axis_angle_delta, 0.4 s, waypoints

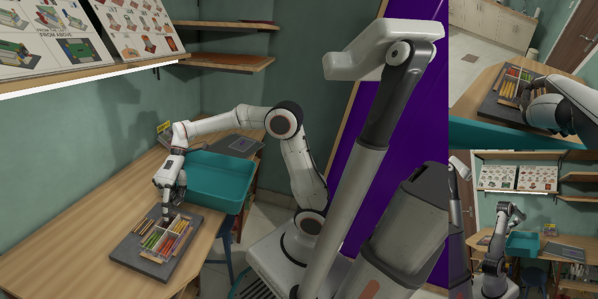R 419 344 43, -24 -7 -97, -40 92 3, 0, tips 46 111 134, 41 156 172, 8 57 91, -14 54 84, -31 53 78. Base. Camera -177 585 652, 69 -52 -49, -58 -81 4

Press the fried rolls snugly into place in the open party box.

position: 0.0 -0.1 -0.7; rotation: 0.95 -0.31 0.00 0.4; thumb: 0.0 0.0 0.0; index: 0.0 -0.1 0.1; middle: 0.0 0.0 0.0; ring: 0.0 0.0 0.0; little: 0.0 0.0 0.0
